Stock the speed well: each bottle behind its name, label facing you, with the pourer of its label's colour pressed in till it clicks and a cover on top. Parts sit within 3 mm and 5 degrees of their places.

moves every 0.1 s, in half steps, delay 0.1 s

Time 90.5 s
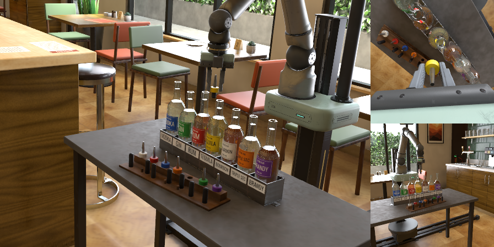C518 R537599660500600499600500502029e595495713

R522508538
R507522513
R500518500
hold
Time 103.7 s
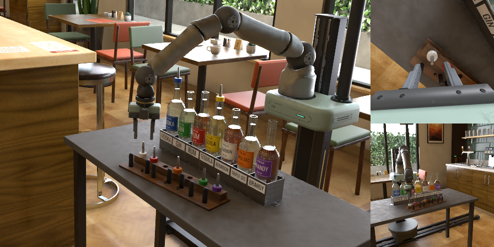C518 R476654674500600500600500502047e545546704

R500520502
R500540500
R500554500
R500556502
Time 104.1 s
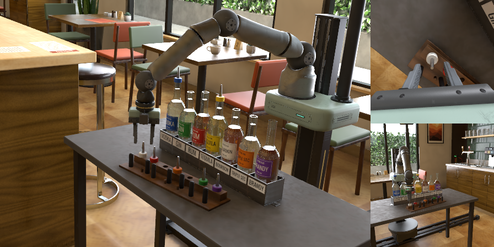C518 R476661674500600500600500502047e544549704

R498548502
R500536500
R500524498
R500512498
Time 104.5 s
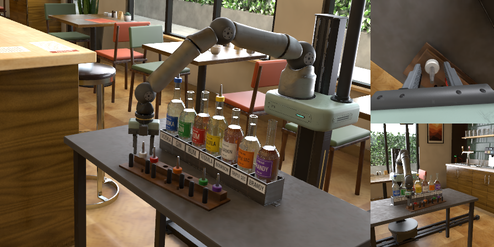C518 R476670674500600500600500502047e541556703

R500504500
hold
R500498500500500500460
R500500500500500500460
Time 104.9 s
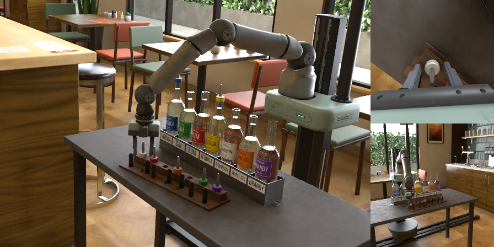C518 R476671674500600500600500502045e541557703

R500500500500500500460
R500500500500500500490
R500500500500500500490
R500500500500500500490
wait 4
R500486500
R502468500
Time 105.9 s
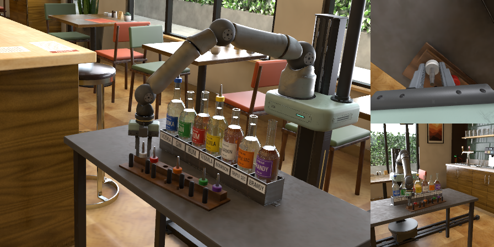C518 R476671674500600500600500502029e541557703

R508446499
R518430496
R539422490
R561422483500500498500
